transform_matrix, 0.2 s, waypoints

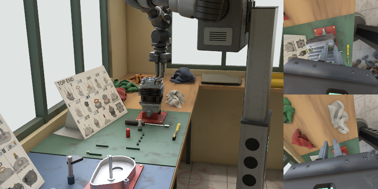R 491 -310 1083, 0 0 -100, -100 -7 0, 18. L 396 -55 1037, 1 1 -100, -98 19 0, 18. Base. Camera -261 1545 1435, 41 -87 -28, -90 -43 -1
right matrix: 0.070 -0.998 -0.004 0.491 -0.998 -0.070 -0.003 -0.310 0.003 0.004 -1.000 1.083; gripper: 0.018
left matrix: -0.188 -0.982 0.005 0.396 -0.982 0.188 0.011 -0.055 -0.012 -0.003 -1.000 1.037; gripper: 0.018
base: 0.000 0.000 0.000

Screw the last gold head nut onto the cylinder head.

left matrix: -0.171 -0.985 0.007 0.397 -0.985 0.171 0.008 -0.047 -0.009 -0.006 -1.000 1.049; gripper: 0.021
